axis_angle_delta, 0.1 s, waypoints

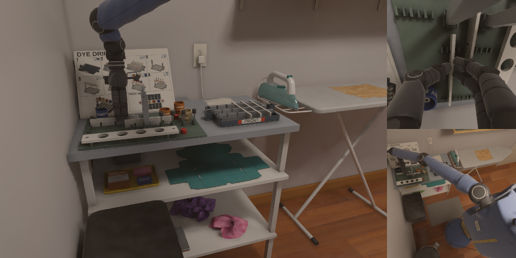R 522 -1049 47, 3 16 -99, 13 98 16, 0, tips 0 -11 176, 15 12 178, -15 12 178. Base. Camera 619 -34 402, -34 -86 -39, -93 37 0

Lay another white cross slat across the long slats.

position: 0.0 0.0 1.0; rotation: -0.29 0.04 -0.96 0.3; thumb: 0.0 2.0 -1.1; index: 0.0 -1.6 -0.7; middle: 0.0 -1.8 -0.8
base: 0.0 0.0 0.0
